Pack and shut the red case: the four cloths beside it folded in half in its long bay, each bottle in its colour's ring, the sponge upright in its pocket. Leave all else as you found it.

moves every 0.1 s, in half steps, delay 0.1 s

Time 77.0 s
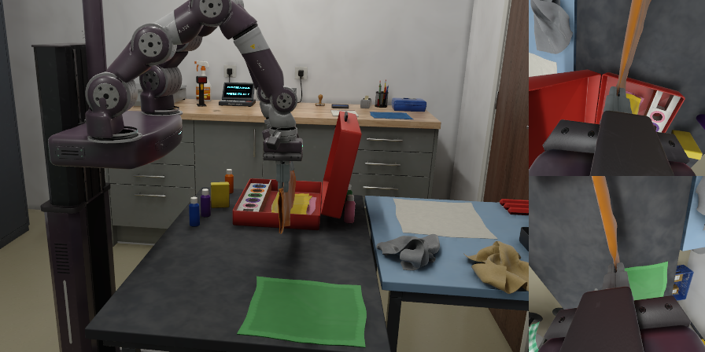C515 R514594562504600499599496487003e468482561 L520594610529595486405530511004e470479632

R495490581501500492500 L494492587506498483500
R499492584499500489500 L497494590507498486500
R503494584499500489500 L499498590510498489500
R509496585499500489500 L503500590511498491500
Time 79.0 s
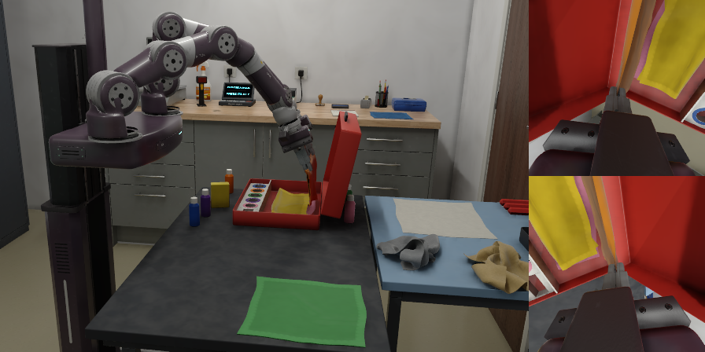C515 R538600630542590495590457488003e468504602 L543601678549587493414549512004e464504667

hold
L499496497501498498500
hold
hold
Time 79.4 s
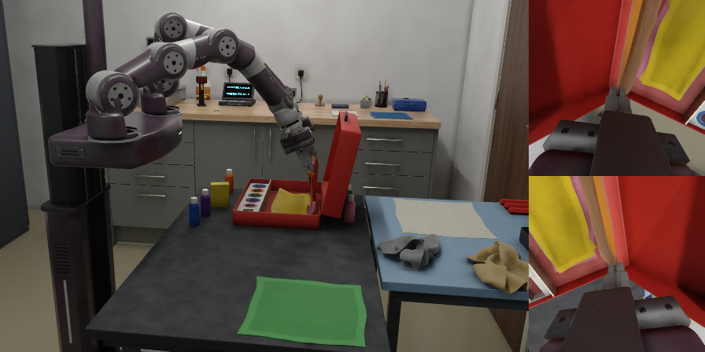C515 R539600631543590495589456489003e469506602 L545601679549587493414550511004e465505667

hold
hold
hold
hold
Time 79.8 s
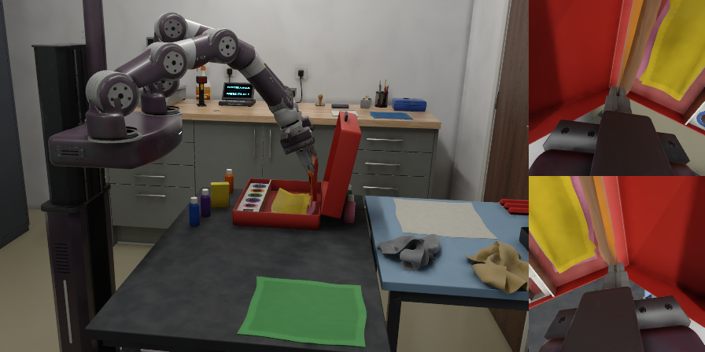C515 R539600631543590495589456489003e469506602 L545601679549587493414550511004e465505667

R501502492 L501500498
R503506492 L503504497
R505512491 L506510496504500501500
R507516492 L506514496
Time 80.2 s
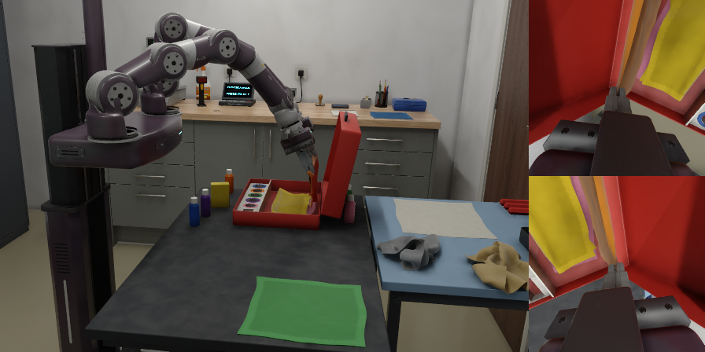C515 R539601631543590495589456489003e469506602 L545602679549587493414550511004e466506667

R507522492 L506520496504498501500
R505526491 L505524498505498504500
R499530491 L501528498507498504500
R494532494 L492530497507498504500
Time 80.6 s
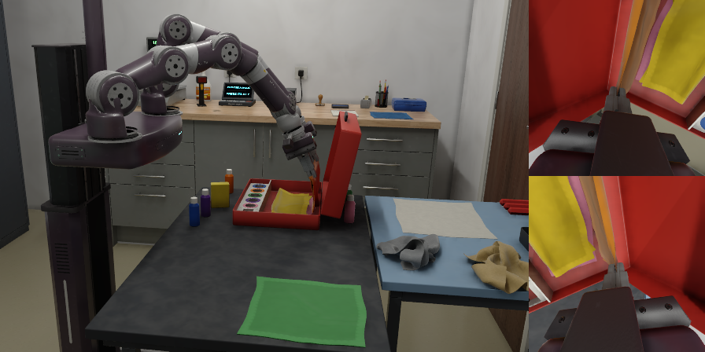C515 R541605631543590495589457488003e471510602 L547606678548588496413548512004e469508667

R480532495 L479528499506498506500
R468530495499500502500 L470526500506498506500
R461528497 L461526502504498506500
R461526497 L461524502504498506500
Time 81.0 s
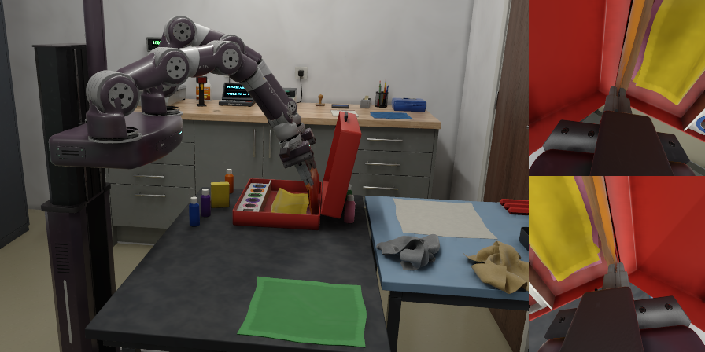C515 R537612631543590495590457488003e470513604 L543613679543590500411543513004e471510667

R461526497499502502500 L461524503504500506500
R463524498 L461524502506500506500
R463526498499500504500 L461524502504498506500
R463526498 L463522502504498506500
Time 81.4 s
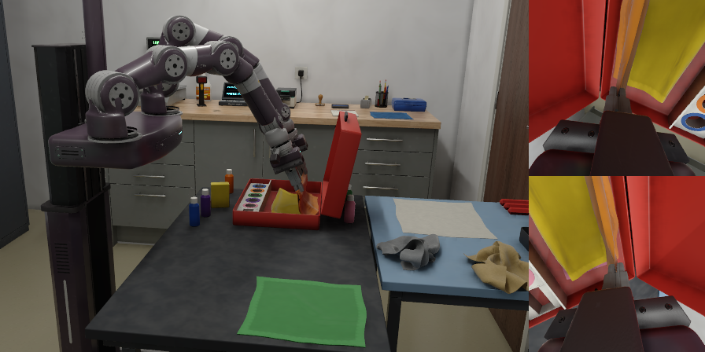C515 R530617632542591495590458488003e468514606 L536618680540592502409539514004e471511667

R463526498 L465524503504500506500
R465526497 L463526502504500506500
R467528497499500502500 L465528503502498505500
R467530497 L465528503503498503500
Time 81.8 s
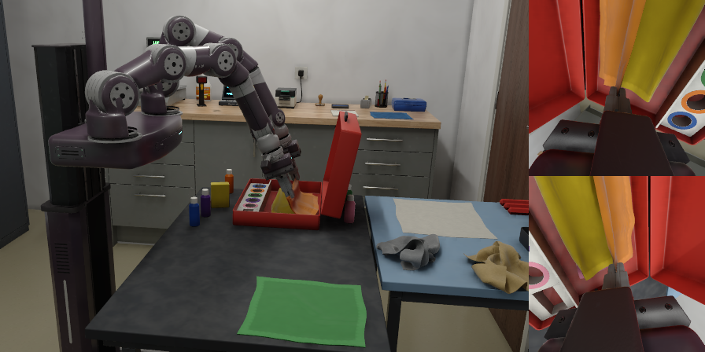C515 R522623633541591495591459488003e466516608 L528624681535593504407534514004e470513667

R468530495499502502500 L466528501503500503500
R468528495499502502500 L468526502
R470526496 L472524503
R473522497499500502500 L474520502502498501500
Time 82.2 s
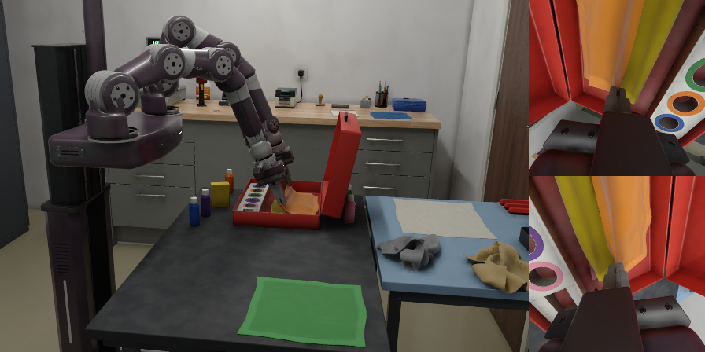C515 R517629634539592495591460488003e465519610 L523630681533594505406533514004e468516668

R479518495499500502500 L478516501
R483514494499500504500 L483512500
R489510494 L489506501503500499500
R493504496 L494502500
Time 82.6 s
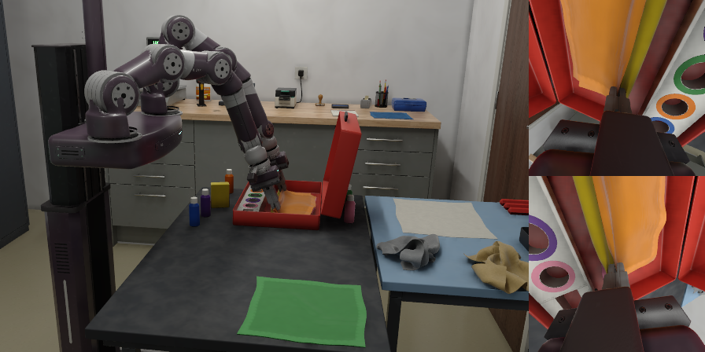C515 R512633634538593496592462488003e463521611 L518634682533594505406532513004e465520667

R494502494 L496500499
hold
hold
hold
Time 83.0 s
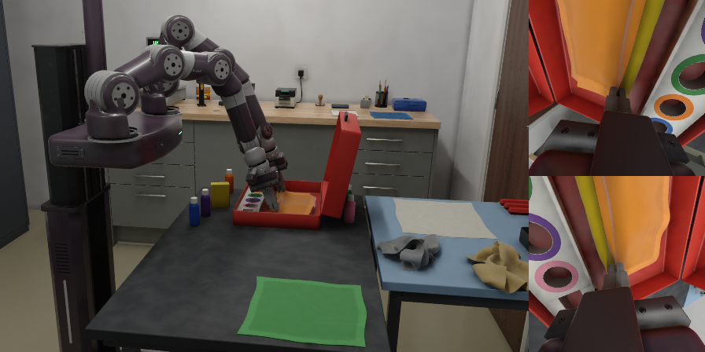C515 R512634634537593496592463488003e463521611 L518634682533594506406532514004e464520667

R496500494 L494498500
R491500495499502502500 L489498501
R487498494 L487496500
R487498494499500502513 L490496499500500500512
hold
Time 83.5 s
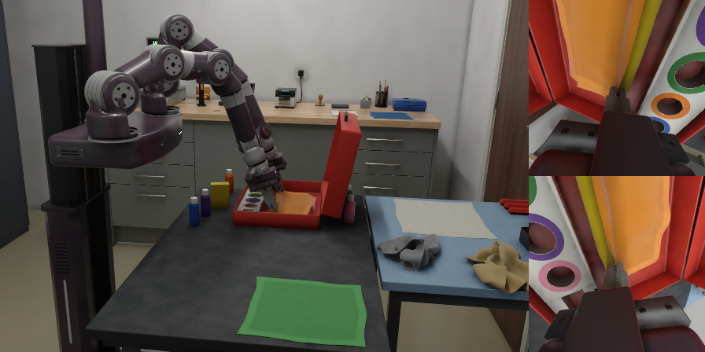C515 R510634635536593496592463487003e463521612 L516634682533594506406532514004e462521667

L494498498
L497498497502500501500
L497498497
hold
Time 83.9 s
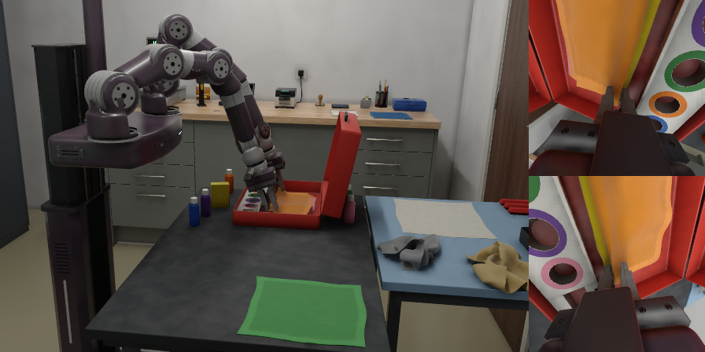C515 R510634634536593496592464488016e463521612 L516634683533594506406532514016e462520667

hold
R494492498 L494490498
R490482499499500502503 L490482499499500502504
R485470499501500504500 L487472500501500503500
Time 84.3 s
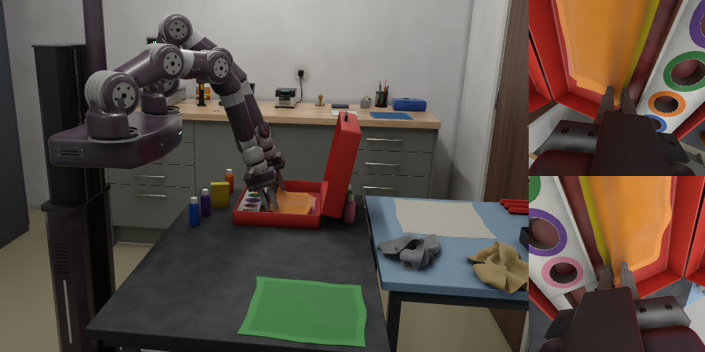C515 R509633634536593495593464488016e463520612 L515633682533594506406532514016e462520667

R485462499501500504504 L485462501502500505503
R488458498502500507500 L488456498502500507500
R494458494501500509505 L494456494501500511505
R496458486501500511500 L498458487499500510500
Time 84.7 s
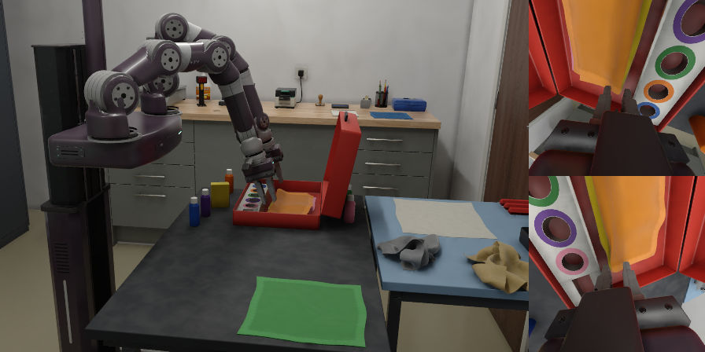C515 R507625634532595496594468488028e462513611 L513626682529595507405528514028e464510668

R498460482501500511500 L498460482499500508500
R497466484501500509500 L496468482498500506500
R496476486502500507500 L494478485499500504500
L496488492
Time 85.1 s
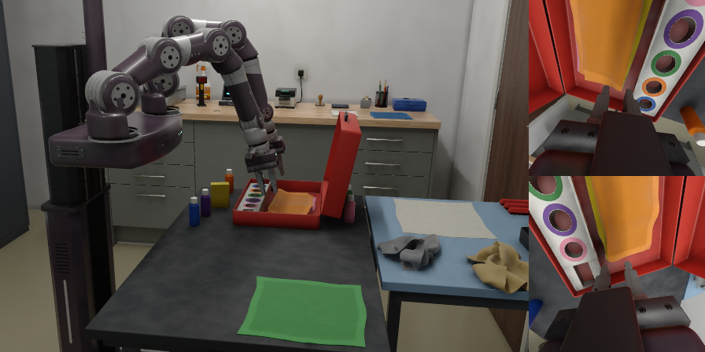C515 R507618631525597497596475488028e463504607 L513618679524597506404523514028e473498668

R497496497499500502503 L497494497500500500503
L499498497500500500500
hold
hold
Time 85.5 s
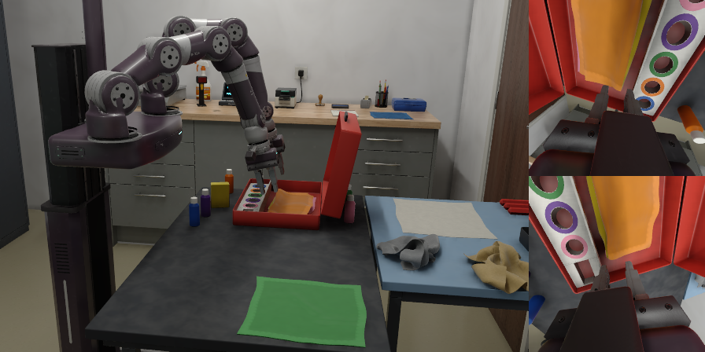C515 R507617631524597497596476488031e463504607 L513618679524597506404522514031e474497668

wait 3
R499498497
R499498496 L499498497
hold
hold
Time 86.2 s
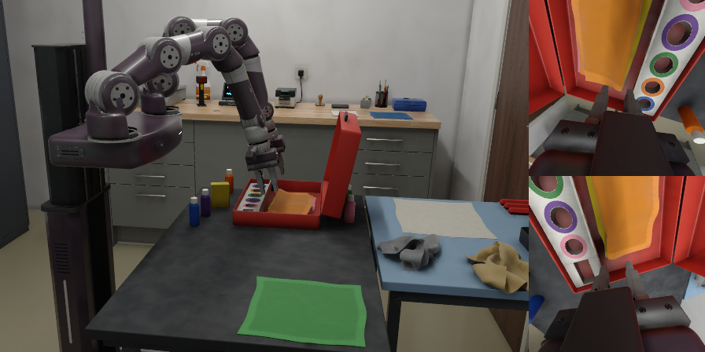C515 R507617630524597497596476488031e463504607 L513618679524597506404522514031e474497668

R497498497
hold
R498496495 L498496495
R499494491 L499494491
R497490484501500504500 L498490482499500502503
R496486473501500509500 L497484472499500504500
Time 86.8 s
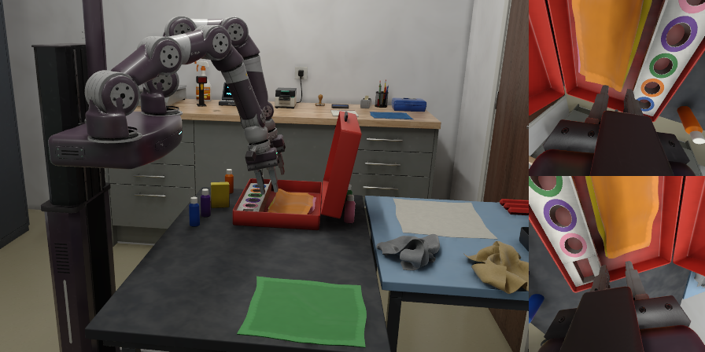C515 R507617629524597497596476488031e463503606 L513618678524597506404522514031e475496668

R498478461502502511504 L497478459499500504500
R498472451502502513500 L499472449496500505500
R498470438503500516506 L499470436494500506505
R497470427503500516500 L499470423494500506500
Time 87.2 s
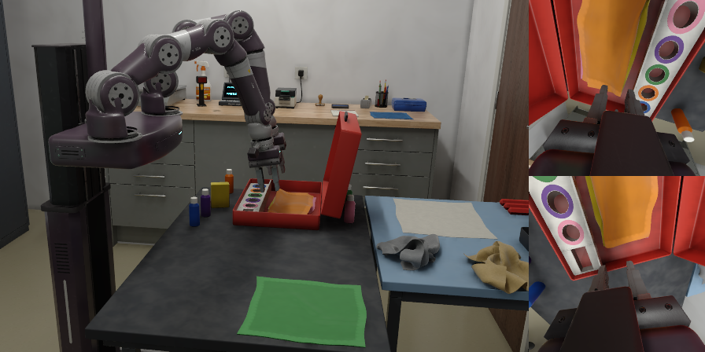C515 R507612621515599498598485487039e466497598 L513613669520598504403519513039e480489662

R501476418502500513503 L500476413494500504503
R501486411501500511500 L504486408492502504500
R500494420499500508500 L505492417493502502503
R499498441 L504494438496500501500
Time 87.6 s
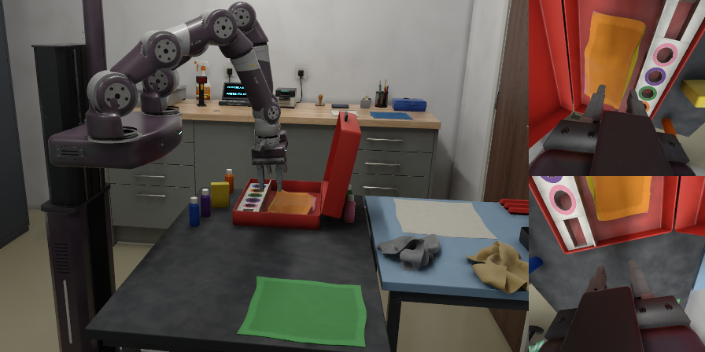C515 R507609604506600499599494487042e470493587 L513610652517599500402517513045e482486651

R500498458499500502500 L503496454497500501500
R500498464 L502498463497500503500
R500498464499500502503 L504496463
R501500454499500502505 L505496453499500504500
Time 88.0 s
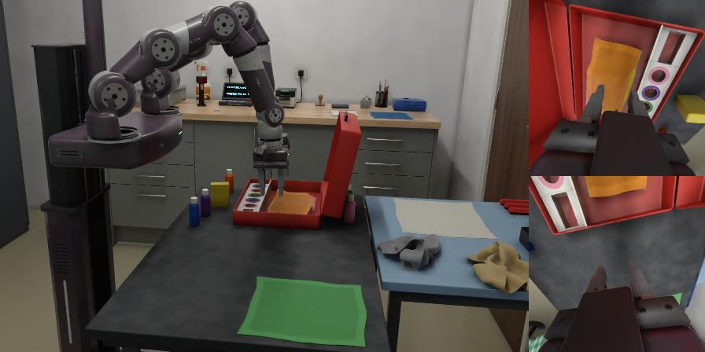C515 R508609595505600499599495487042e471492583 L513609643516599498402516513045e483486647

R504500432501500504500 L506498428500500506503
R505500411 L507498407501500509504
R507500401501500503500 L509498400501500509500
R507500401499500502503 L507500399499500508500
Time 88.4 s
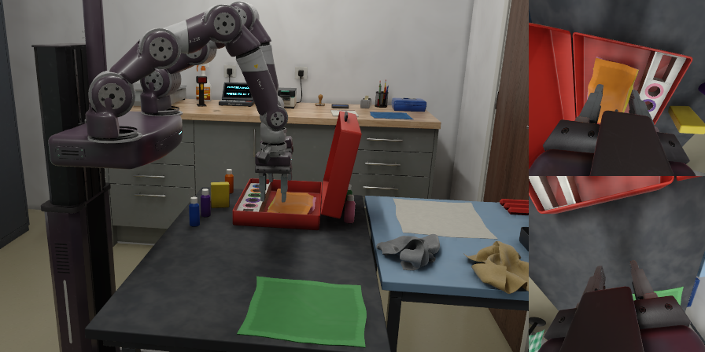C515 R509609582502600500599498487047e473492574 L514609630512599498402512513049e483487637

R508500403499500502500 L508500401499500508500
R509502406499500502500 L510500404499500508500
R508502408 L511502406499500508500
R510504408 L511506406500500506500
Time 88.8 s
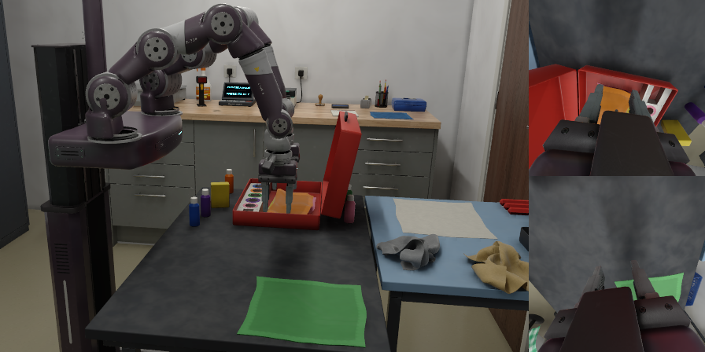C515 R511609559501600501599500487050e475492557 L517610607505600499401505513049e482493622

R512510409 L512510409
R515520412 L513518413499500504500
R515528419 L516528417499500504500
R515534425 L516534423499500502500
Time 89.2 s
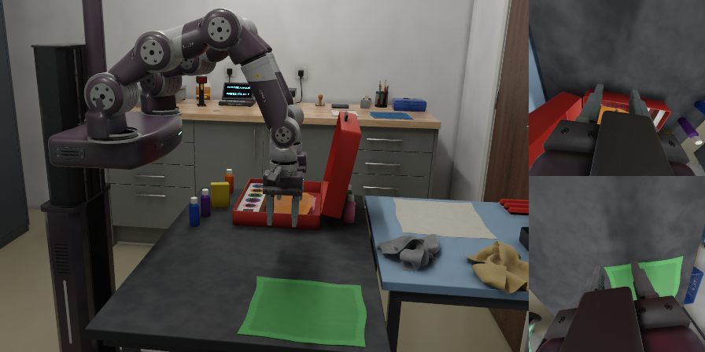C515 R514613541500600501599500487050e477498545 L520613589501600500401501513049e482503612

R516534436 L514536435
R513530445 L512532447500500500500
R510524459 L511526457
R507518468 L509518469
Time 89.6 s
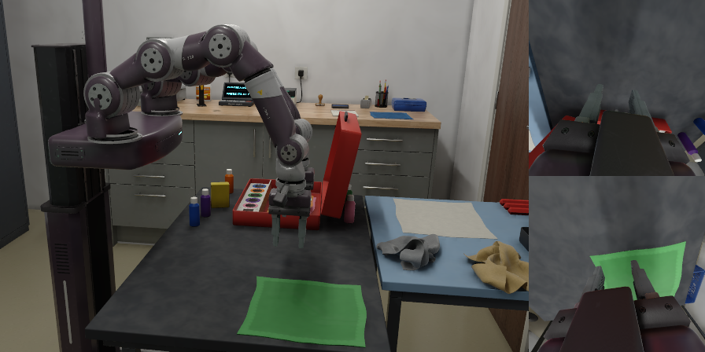C515 R517619528500600501599500487050e478504539 L523620577500600501401500513049e482513606

R505512480 L505512480
R503506491 L501506490
hold
hold
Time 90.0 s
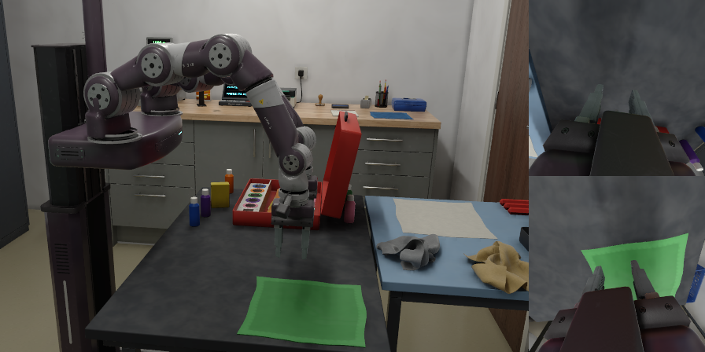C515 R518622523500600500599500487050e479508536 L524623571500600501401500513049e482520604

L499498504
hold
R497498501
hold
R499498504 L498498506
R498498506
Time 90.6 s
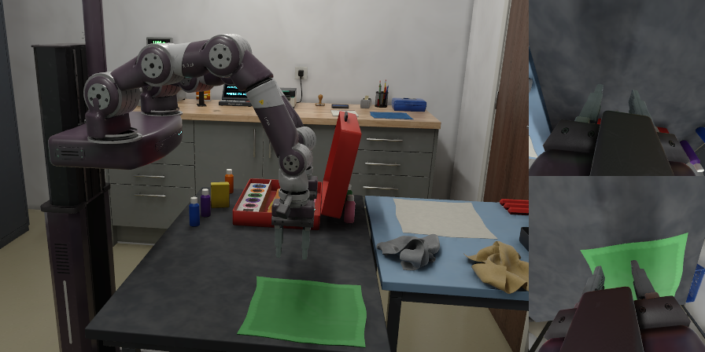C515 R518622523500600500599500487050e479508536 L524623571501600500401500513049e482520604

hold
hold
hold
B500498500
B502490500
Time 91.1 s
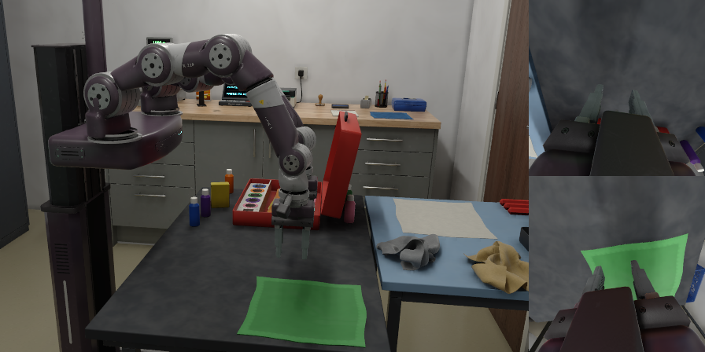C515 R518622524500600500599500487050e479508536 L524623572501600500401500513049e482520604

B505477500
B507462500
B509451500
B510443501
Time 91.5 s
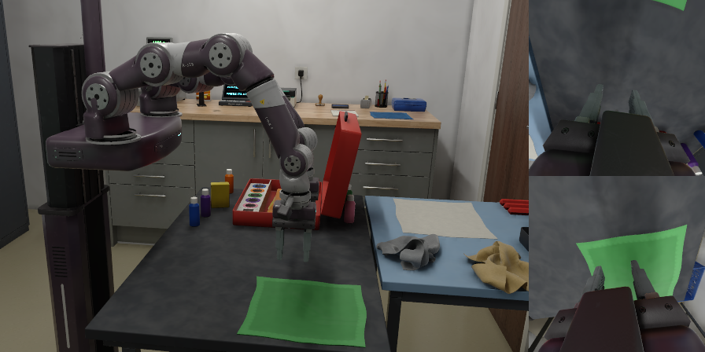C515 R519622513500600499599500487050e480509522 L525623561500600500401501513049e483520590

R497498497 B511440501
B511440500
B511443500
B509451500
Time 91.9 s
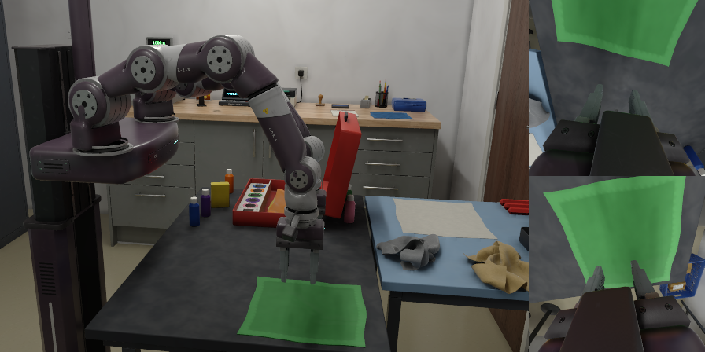C515 R521622487500600500599500487050e482508497 L526623535501600501401500513049e484520565

B507461500
B505474500
B503488500
hold
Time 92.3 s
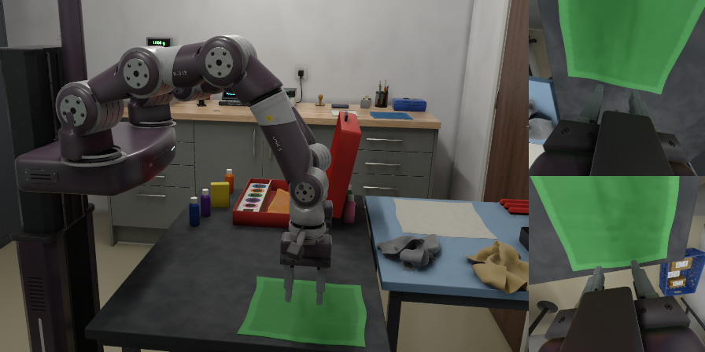C515 R522623473500600500599500487050e483508486 L527623521501600501401500513049e485519554

hold
hold
hold
hold
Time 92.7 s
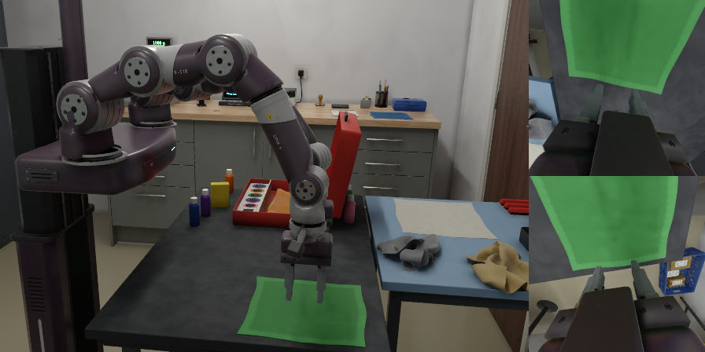C515 R522622473500600500599499487050e483508485 L528623522501600500401500513049e485520553

hold
hold
L498498506
hold
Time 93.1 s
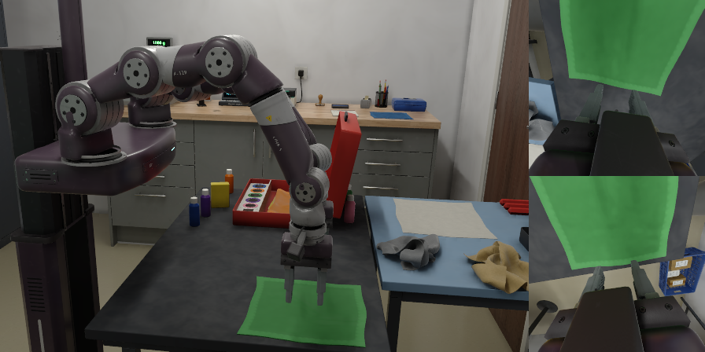C515 R522622473500600500599500487050e483508485 L528623521501600500401500513049e485520553

hold
R497504501 L497504501
R497512501 L497512501
R496524501 L497526501
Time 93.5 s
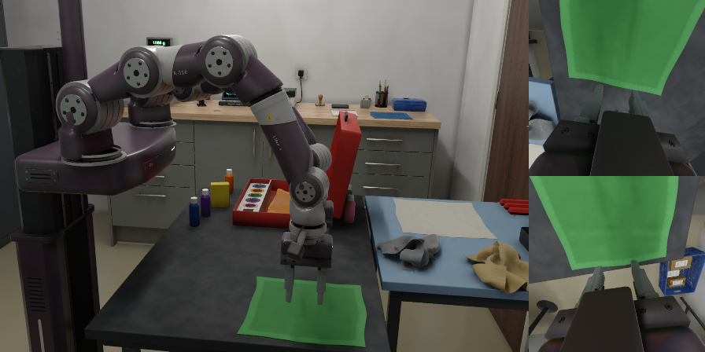C515 R522623473500600500599500487050e483508485 L528623521501600500401500513049e485520553

R496534499 L496538501
R496540499 L496542499
R496540501 L496542499
R496536501500500500500 L497538501
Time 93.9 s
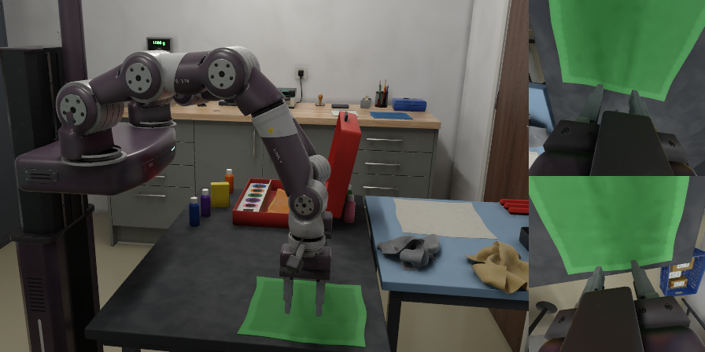C515 R521631472500600500599500487050e485516484 L527632520500600500401500513049e486529552

R496532501 L497534501
R497528501 L497530501
R497526501 L497526503
R499520502 L497520501
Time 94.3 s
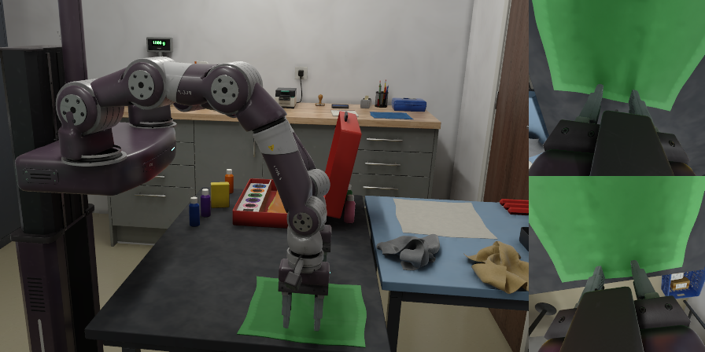C515 R521638472500600500599500487050e485522483 L527639520500600500401500513049e486535552

R497514501 L499516502
R499508502 L497510501
L497504503
hold
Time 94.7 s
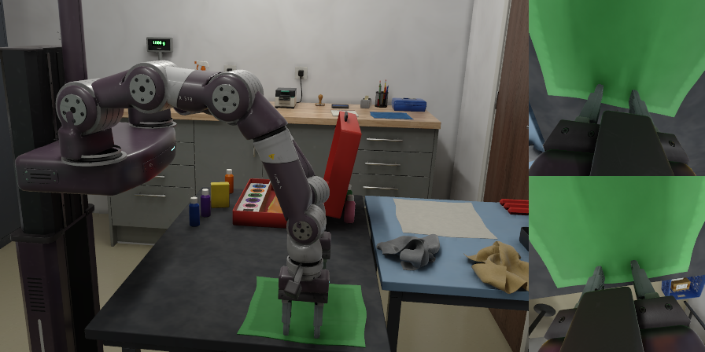C515 R521641472500600500599500487050e486524483 L527642520501600500401501513049e486538552

R499504502 L499504504499500502500
hold
hold
R497504501500500500490 L497504503500500500490
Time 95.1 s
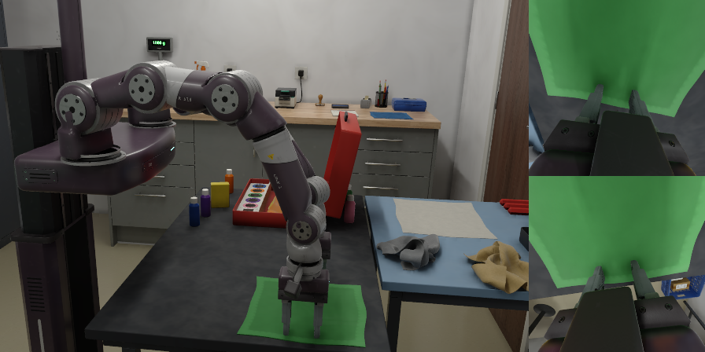C515 R521641472500600500599500487050e486524483 L527642520500600500401500513049e486539553

R497504501500500500490 L497504503500500500490
R497504503499500502490 L499504504500500500490
R497504503499500502490 L499504502500500500490
R497504503500500500490 L499504502500500500490
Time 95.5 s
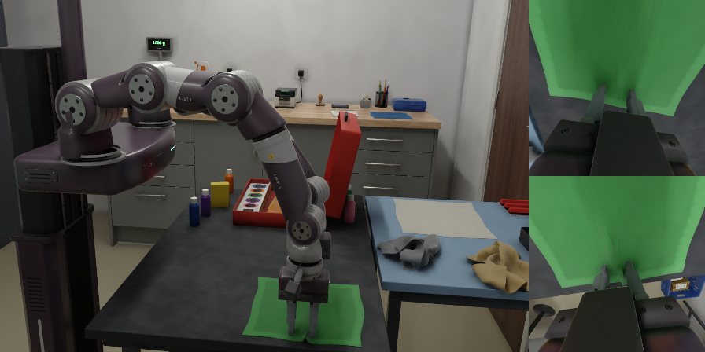C515 R521641472500600500599499487031e486524483 L527642520500600500401500513040e486538553

R497504503500500500490 L497504503500500500490
R495504502502500501490 L497504503500500500490
R497504501502500501490 L497504503500500500490
R497504501500500500493 L497504503500498500490
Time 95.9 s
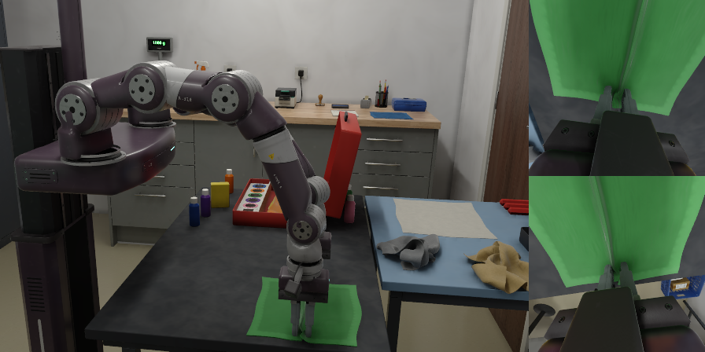C515 R521640472500600500599500487015e486524483 L527642520500600500401500513021e486539553

R497504501500500500493 L497504503500498500494
L499504504500500500494
hold
hold
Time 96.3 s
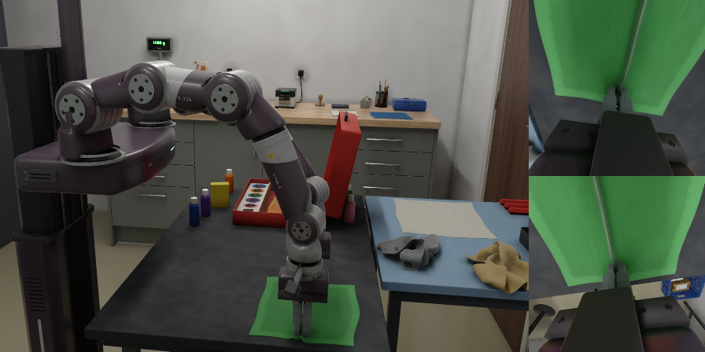C515 R521640472500600500599500487006e486524483 L527642520500600500401500513009e486538553

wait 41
R499498502 L499496504
R499488502 L497488503
R497472501498500499490 L497470501
R497456501 L497452501499500497500
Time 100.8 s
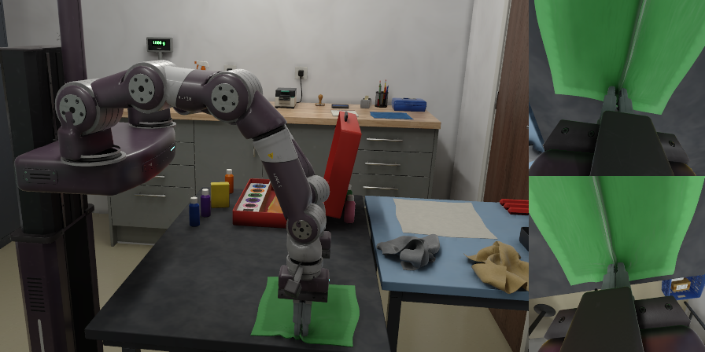C515 R521639472500600501599500487005e485522483 L527641520500600500401500513009e486535552

R496438501 L497436503
R495428502 L494428504499500497500
R495426502 L494426504497500497500
R494426504 L494426506497500497500
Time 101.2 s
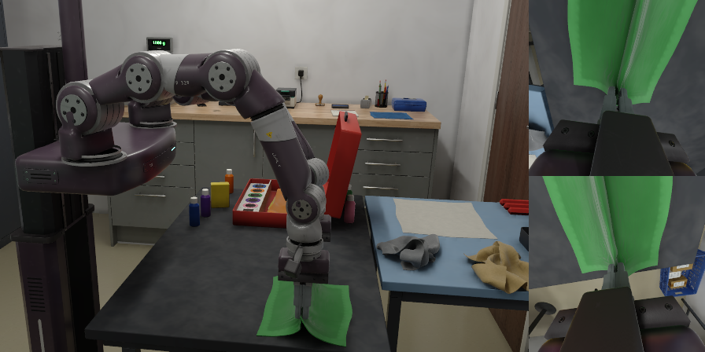C515 R521629472501600500599499487004e484513484 L527629520502600499401502513009e485524553

R493426508 L492428510498500495500
R491426514500500500500 L489428513496500494500
R487428519499500497500 L487428521494500494500
R483430524498500495500 L485430526494500492500
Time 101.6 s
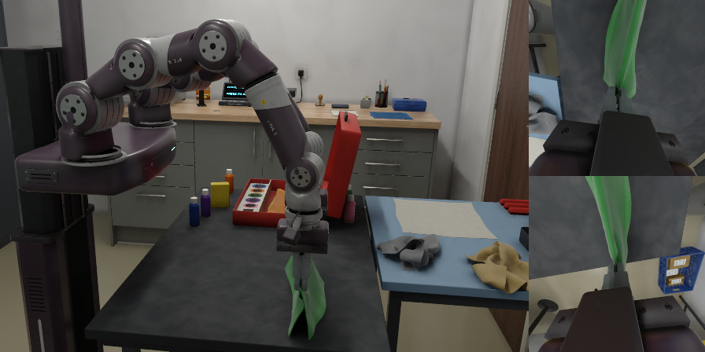C515 R520614473501600500599499487004e479500486 L525615521506600496401506513009e483508555

R483430530498500493500 L483432532494500492500
R482432534498500493500 L480434533494500492500
R482440534498500493500 L482440534494500492500
R484452528498500493500 L483452530496500492500
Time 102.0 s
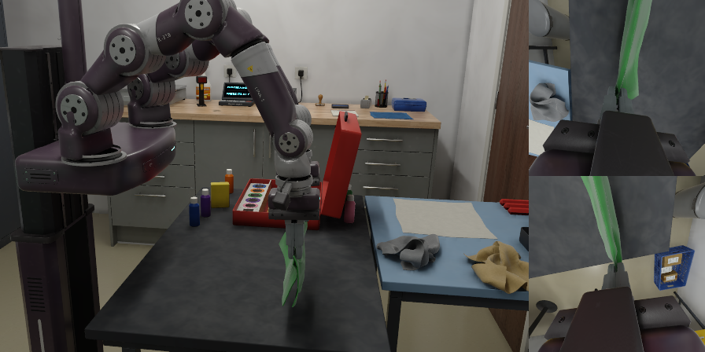C515 R517600479506600498599494487004e472487491 L522600527512599491402513513009e478492561

R488466521 L488468523498500495500
R491478514499500497500 L493480514499500496500
hold
R497496501 L499496504500500500500
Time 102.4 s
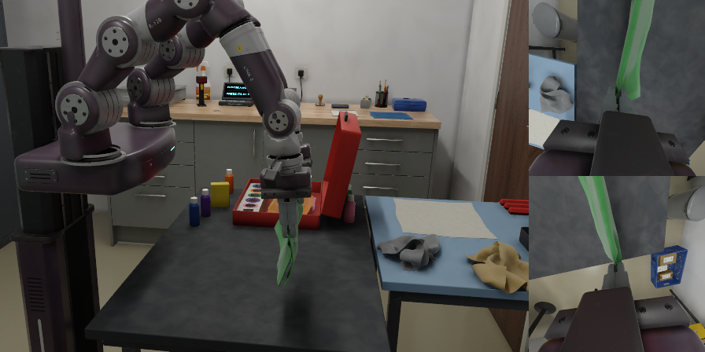C515 R514592484510599497599490487004e467480495 L520593531517598488402518512009e473483565

hold
hold
hold
hold
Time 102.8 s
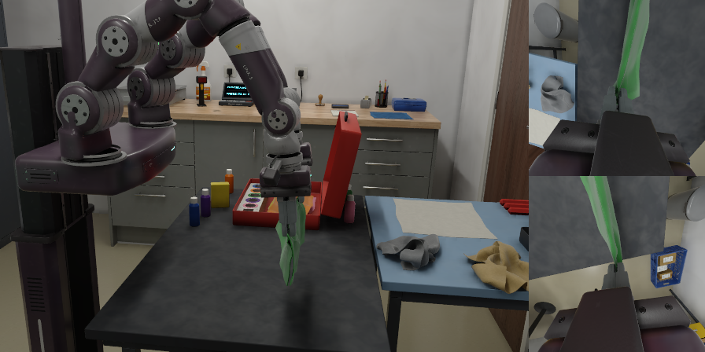C515 R514592484510599498599490487004e467479495 L520593532517598488402518512009e473483565

hold
hold
hold
hold
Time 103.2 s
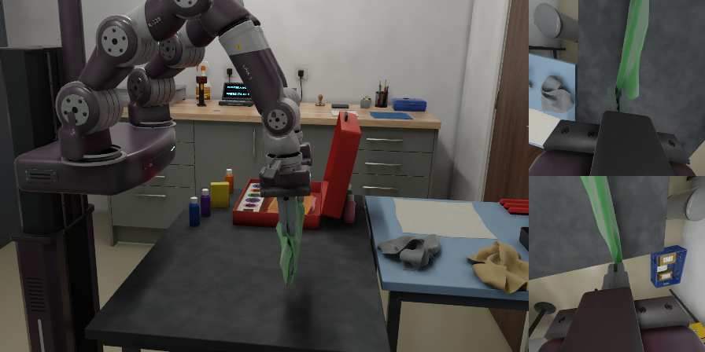C515 R514592484510599498599490487004e467479495 L520593532517598488402518512009e473483565

hold
hold
hold
hold
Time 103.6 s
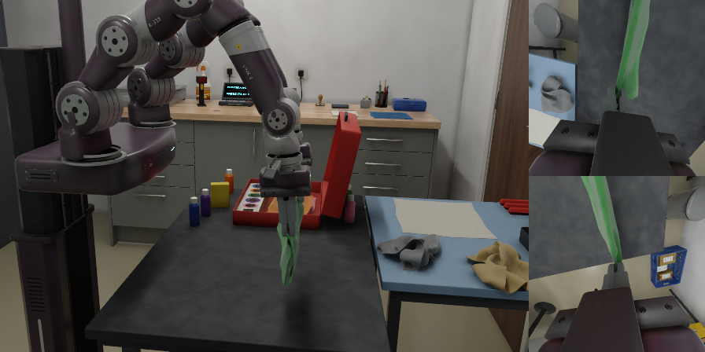C515 R514592484510599498599490487004e467479495 L520593532517598488402518512009e473483565

hold
hold
hold
hold
